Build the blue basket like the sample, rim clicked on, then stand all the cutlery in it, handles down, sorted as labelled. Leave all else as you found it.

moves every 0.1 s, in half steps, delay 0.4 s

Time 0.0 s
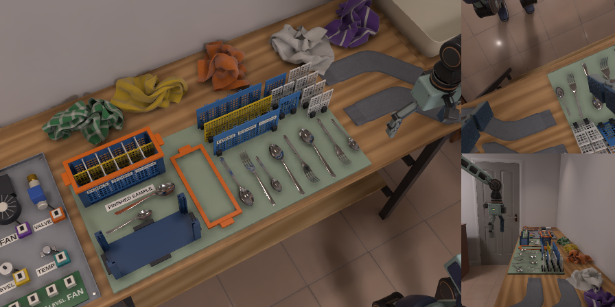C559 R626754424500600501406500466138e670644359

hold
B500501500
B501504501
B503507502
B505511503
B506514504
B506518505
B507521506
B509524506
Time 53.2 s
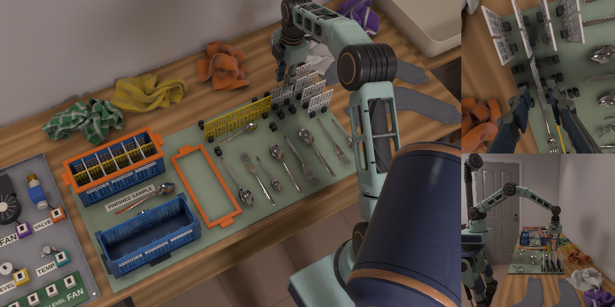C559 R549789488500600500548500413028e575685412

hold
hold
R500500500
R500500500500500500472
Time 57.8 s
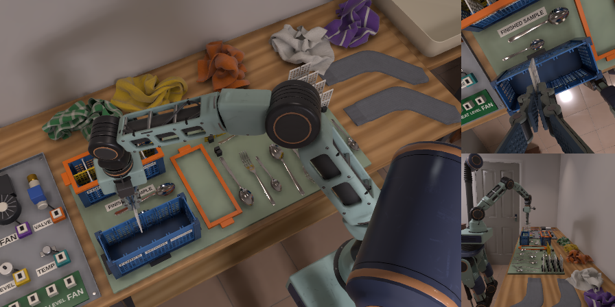C559 R446763368501600501592499538002e528670367

R501512501
hold
hold
hold
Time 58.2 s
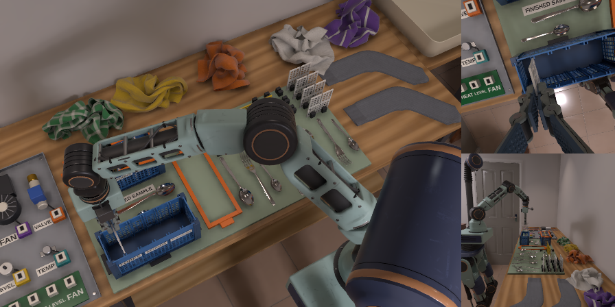C559 R438766359500600501588500548002e523674365

hold
R499506501
R497512503500498500500
R499514501
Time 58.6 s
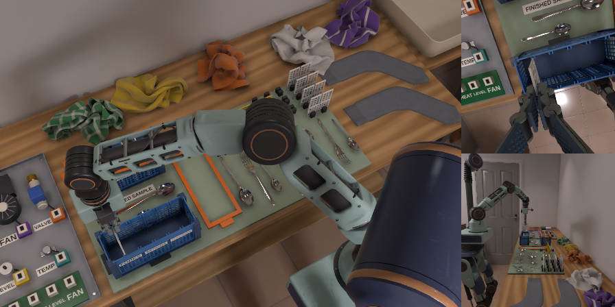C559 R439767359500600501588500548002e523674365

R500512500
R500510500
R500508500
R500506500
hold
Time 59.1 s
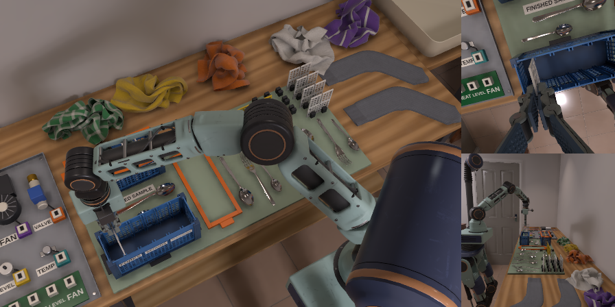C559 R438770359500600500588500548002e522675365

hold
hold
R500512500
R500528500
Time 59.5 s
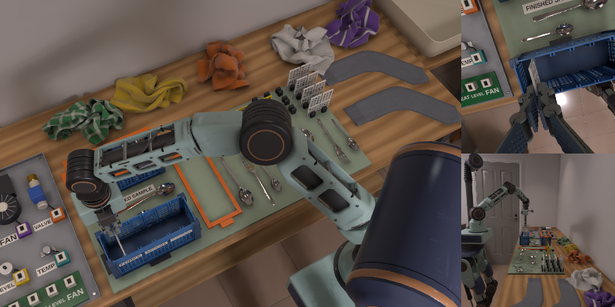C559 R438771359500600501588500548002e522676366

R500546500
R501558499
R500564500
R500564500
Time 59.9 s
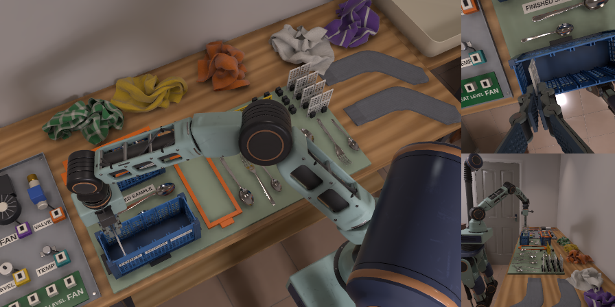C559 R438774359500600500588500548002e521677366

R500554500
R501540499
R500526500
R500518500
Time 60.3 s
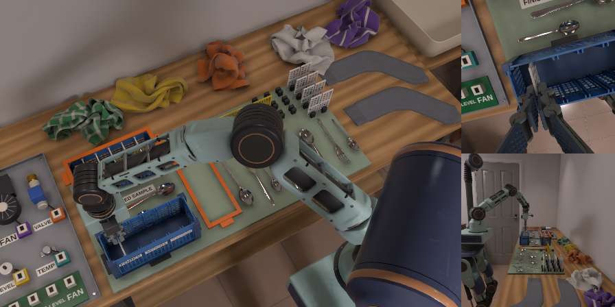C559 R438788359500600500588500548002e518682367

R500508500
hold
hold
R501502501500500500522
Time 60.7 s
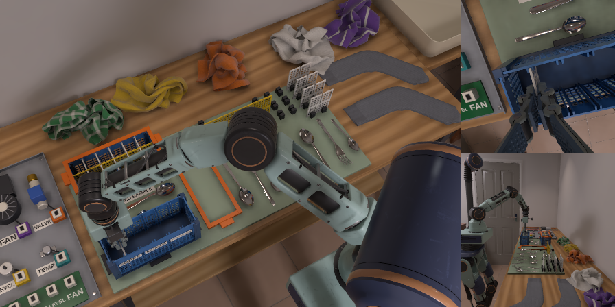C559 R438794359500600500588500548002e516685368

hold
R500502500
hold
hold
hold
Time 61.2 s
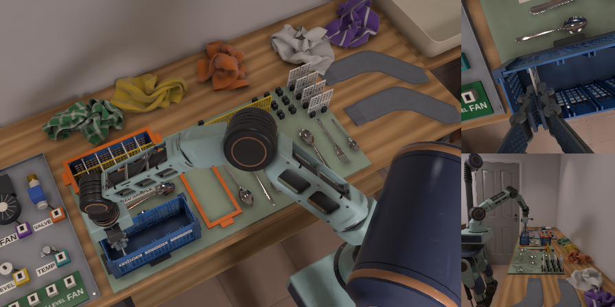C559 R438795359499600501587500548008e516684367

R500496500
R500484500
R501468501
R503446505500502500500
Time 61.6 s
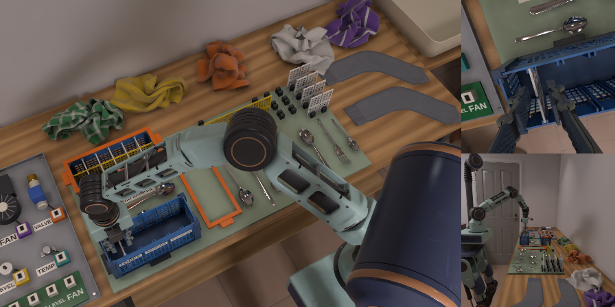C559 R438795359499600501588500548028e516684367

R508434515500504500500
R528454547499512499500
R551482581499522499500
R564500603500528497500
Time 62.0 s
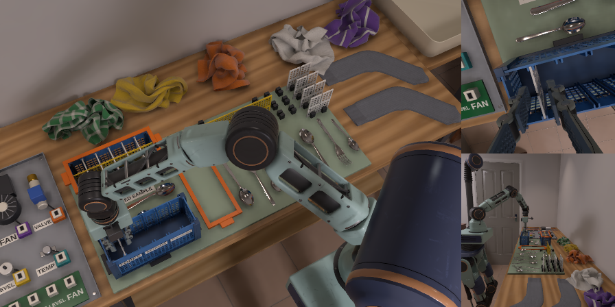C559 R439790359499600501588500548028e519681367

R568504607500530497500
R571508607498530496500
R572508608500530497500
R574506604499530499500
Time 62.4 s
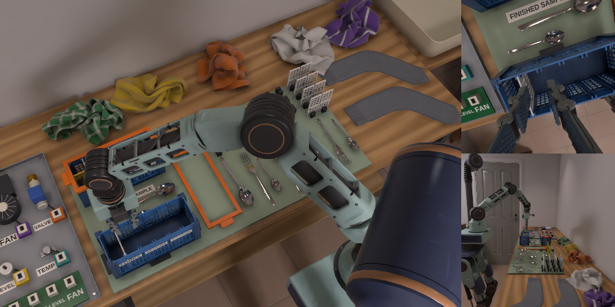C559 R446782372500600501593500537028e528674373

R581506602500530497500
R582504598500530497500
R583504596500530497500
R587504594500530500500
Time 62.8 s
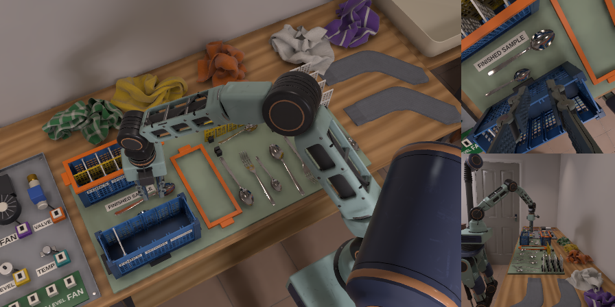C559 R462783396501600500599499515028e538671381

R591504593500530500500
R594502590501530499500
R594502584500530497500
R597502584501530499500
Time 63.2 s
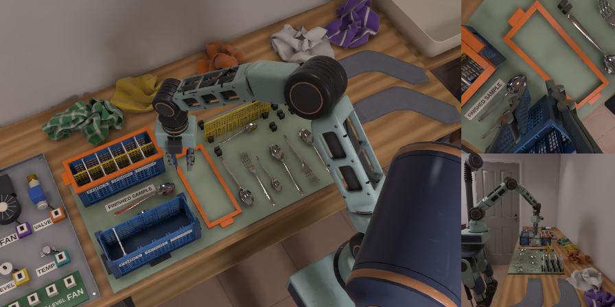C559 R480784417502600498600498492028e549669388

R601502582500530500500
R600502577500530500500
R606502576501532499500
R606502571501532499500
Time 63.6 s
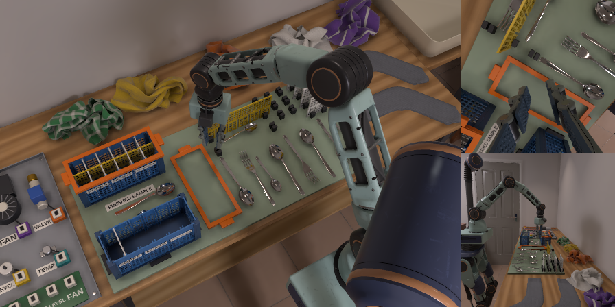C559 R501785437502600498595497470028e559668393

R607502569503530500500
R613500569503530500500
R611500562503530500500
R617500559503532500500
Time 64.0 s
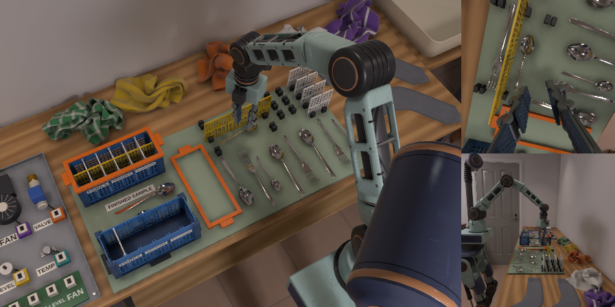C559 R524785453501600498585498448028e570668397

R615500555503532500500
R606498549503530500500
R593500543501526499500
R578500535501520499500
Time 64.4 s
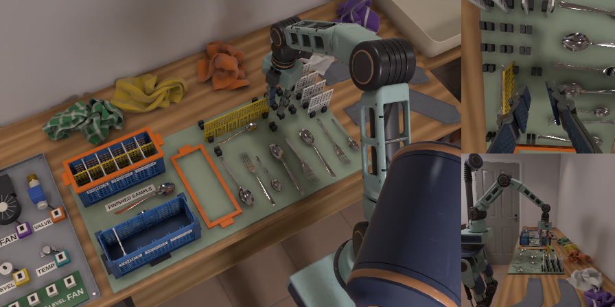C559 R549785468500600499571499430028e580670401

R558500528503514500500
R538500518503510500500
R523500510501508499500
R512500505e494500500
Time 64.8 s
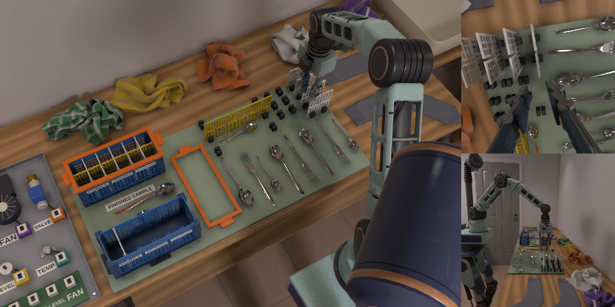C559 R571785478500600500554500416028e588673404

hold
hold
hold
R501510499
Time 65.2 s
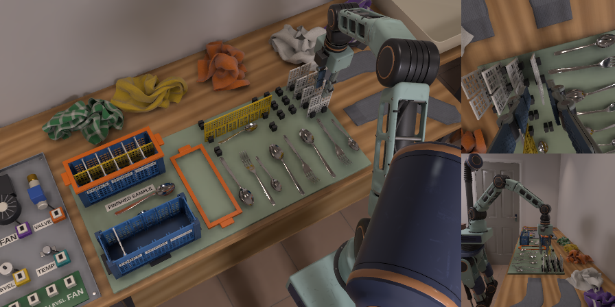C559 R579785481500600501548500412028e590674404

R501524499
R503538500
R501544501
R501538499
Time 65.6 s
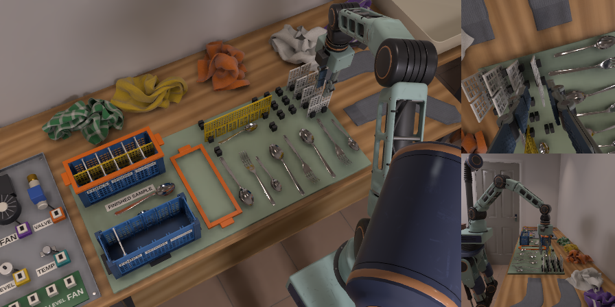C559 R579785481501600501548501412028e589674404

R500524500
hold
R500502500
hold
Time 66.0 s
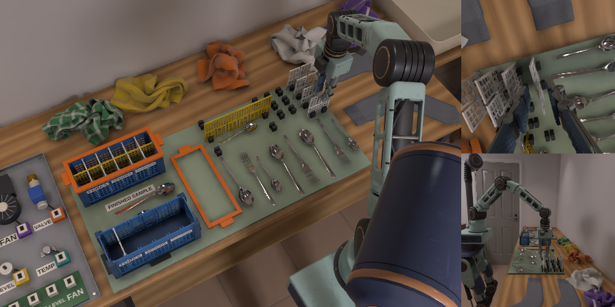C559 R579793481501600501548500412028e590678407

hold
R500500500500498500472
hold
hold
hold
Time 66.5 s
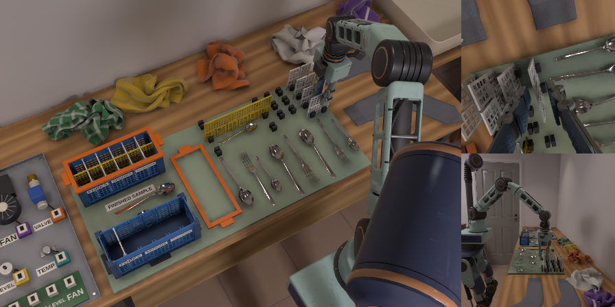C559 R580796481501600501548500412028e590678408

hold
hold
hold
hold
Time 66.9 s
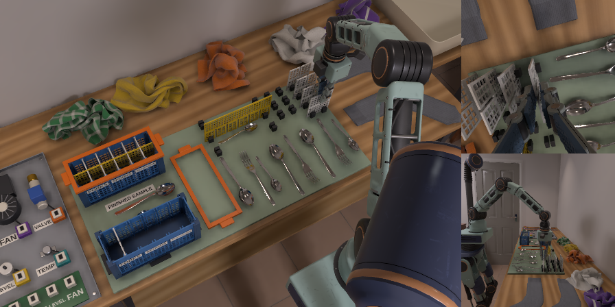C559 R580796481501600501549500413003e590678408

R500496500
R500484500
R500466500
R499444499
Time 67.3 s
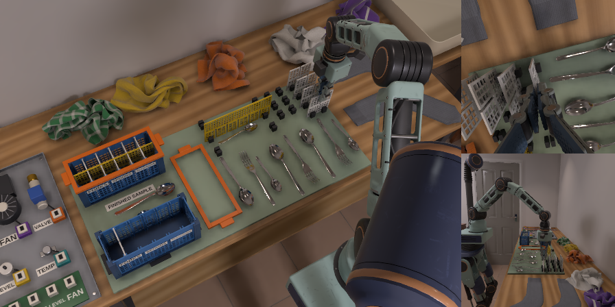C559 R579796481501600501549501413002e590678408

R491430495499498501500
R462434482497490500500
R429446468497482500500
R401456457497474500500
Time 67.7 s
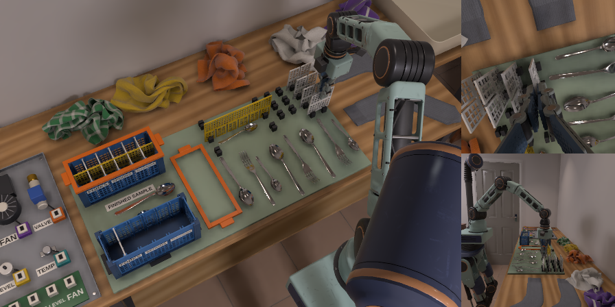C559 R579788481501600501549501413002e590675405

R392462449497470500500
R391466445497470500500
R388466442497468500500
R391468442499470501500
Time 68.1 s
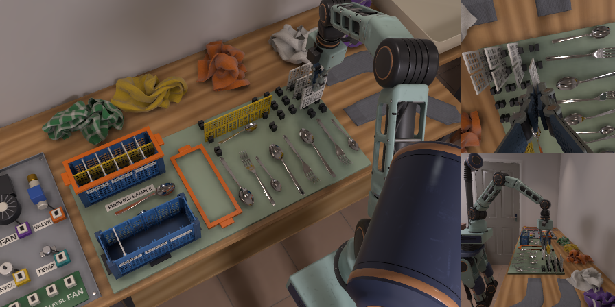C559 R566776475500600500560500420002e585668399

R390470437497468503500
R396474433496468502500
R396476431497470500500
R394478426499470501500
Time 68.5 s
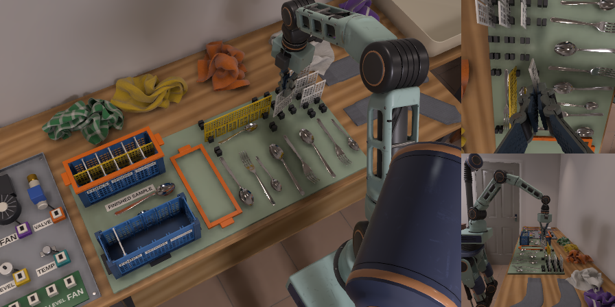C559 R541768463501600499577499436002e577662392

R398480422499468501500
R401482419499468501500
R402486418500468500500
R405488415500468500500
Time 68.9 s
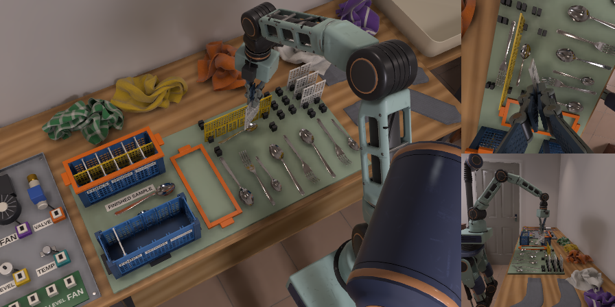C559 R518763447501600498590498456002e570660387

R407490409499468501500
R413494408499468501500
R413496406499468501500
R415498403500468503500
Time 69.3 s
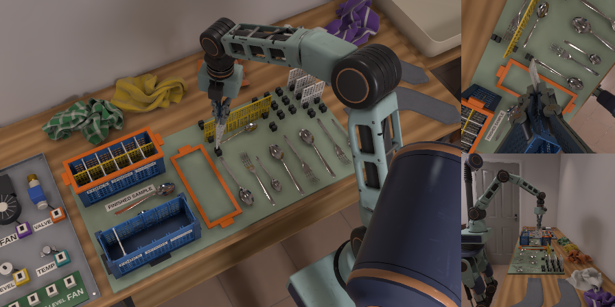C559 R496760429501600498598498479002e562659382

R420502401501468501500
R422504395501468501500
R423506394500468503500
R428508395500468503500
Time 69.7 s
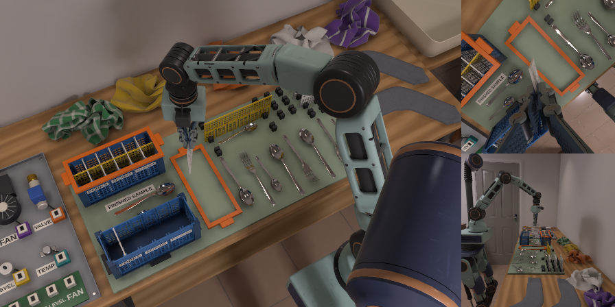C559 R477759409501600498600499503002e553660378

R435512396500468503500
R438512401500470503500
R446512411500474503500
R461518436500480503500
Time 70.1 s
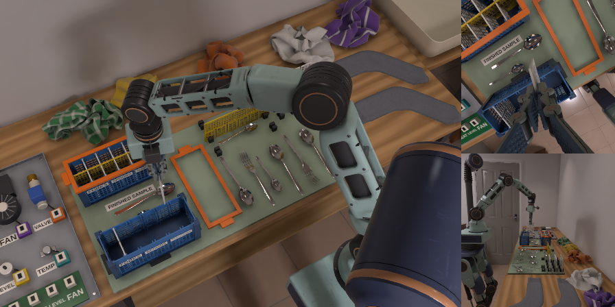C559 R461760385501600500596499528002e542663374

R475526456500486503500
R486524480
R497520495
R501512501
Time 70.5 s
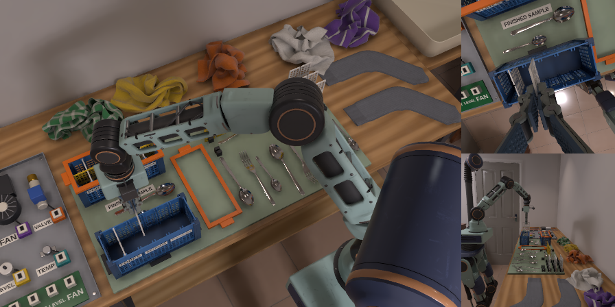C559 R449763367500600501589500546002e533667369

R501504501500500500500
R500500500
hold
hold
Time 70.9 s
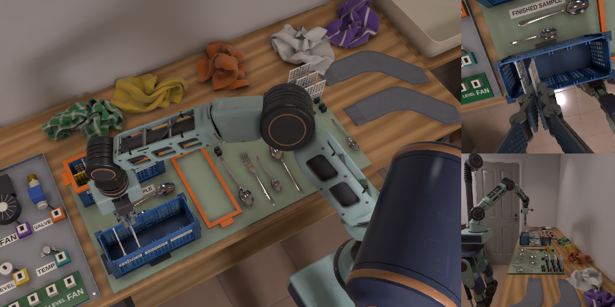C559 R447768364499600500588501548002e531669369

R497506500
R496512502
R497512500
R500512500
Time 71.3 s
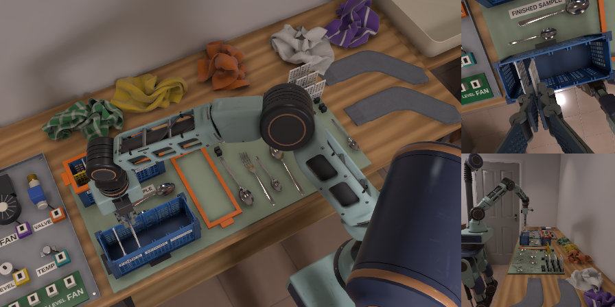C559 R447768364499600500588500548002e531669369

R500510500
R500508500
R500506500
hold
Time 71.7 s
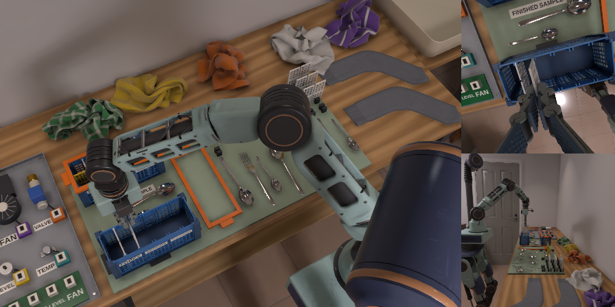C559 R447770364499600500588500548002e530670369

hold
hold
R500512500
R500528500
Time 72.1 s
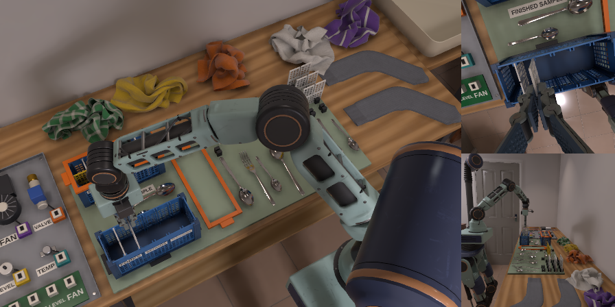C559 R447771364499600500588500548002e529671370

R500546500
R501558501
R501564499
R500562500
R500554500
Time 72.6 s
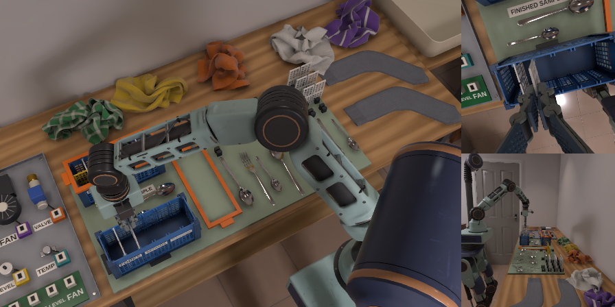C559 R447775364499600500588500548002e528673370

R501544499
R500528500
R500516500
R500506500
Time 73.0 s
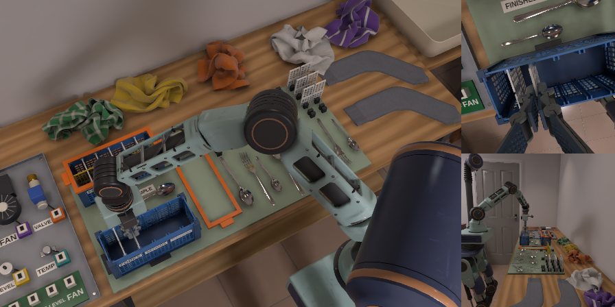C559 R447789364500600500588500548002e523678372

hold
hold
R500500500501500499522
hold
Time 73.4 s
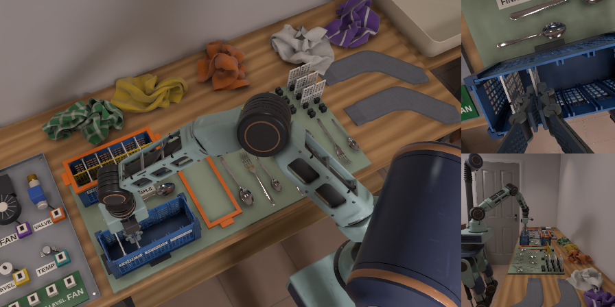C559 R447795364499600500588501548002e522680372

R500500500
hold
hold
hold
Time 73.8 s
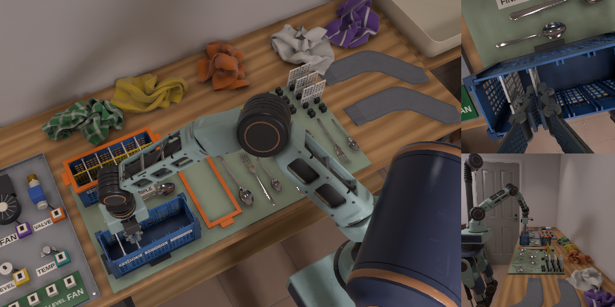C559 R447795364500600501587500548006e522680372

R500492500
R500476500
R502454504499502501500
R505434510500504500500
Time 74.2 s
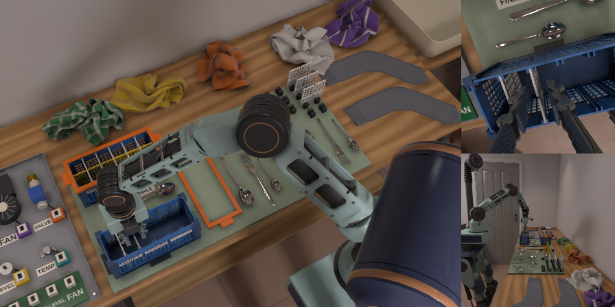C559 R447795364500600501588500548028e522680372

R519440536499510499500
R538470572499520499500
R555496603499530499500
R564506614497534497500
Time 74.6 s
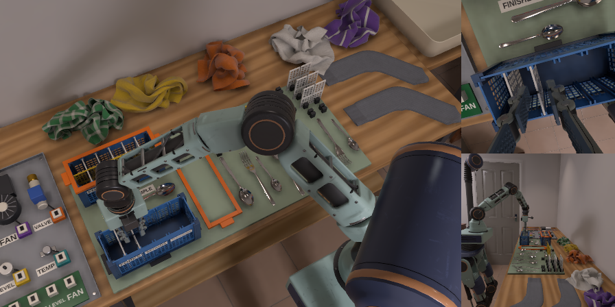C559 R447785365499600501588500547028e526675371

R569508615498536496500
R568508612500534497500
R571506612500534497500
R577506609499534499500
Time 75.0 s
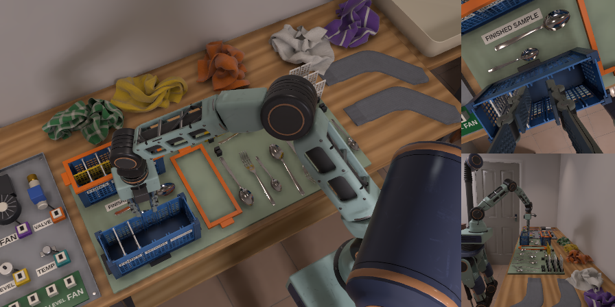C559 R458782385500600500596500528028e535671378

R578506605499534499500
R582504603500534497500
R585502603501532499500
R589502601501532499500
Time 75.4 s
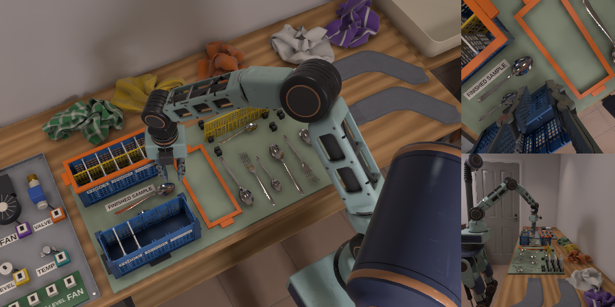C559 R474783409501600498600499503028e545669386

R592504598500532500500
R594504595500534500500
R594504590501532499500
R597502587501532499500e534506519
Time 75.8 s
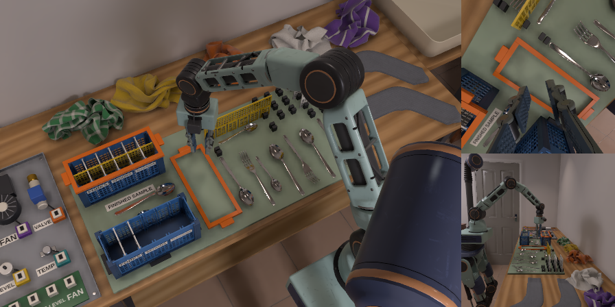C559 R493784431502600497598498478028e555669392

R599502584501532499500
R607502585501532499500
R608502578503530500500
R612500579503532500500
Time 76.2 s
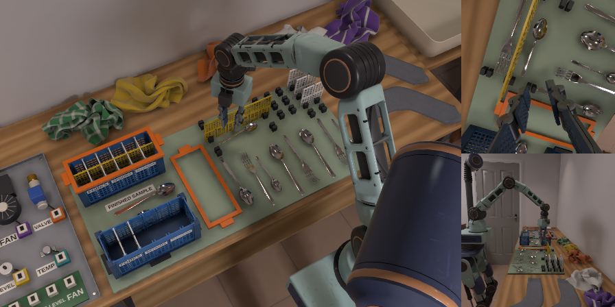C559 R514785451501600497589498454028e564671398

R609500573503532500500
R613502569503532500500
R611500565504530498500
R604500558504528498500
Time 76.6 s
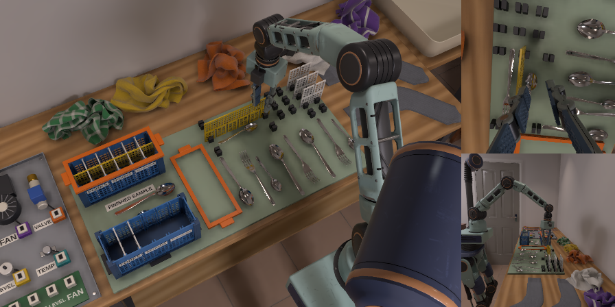C559 R538785469500600498575498434028e574673403

R585500549503524500500
R570500539501520499500
R550498528501514499500
R532500518501508499500
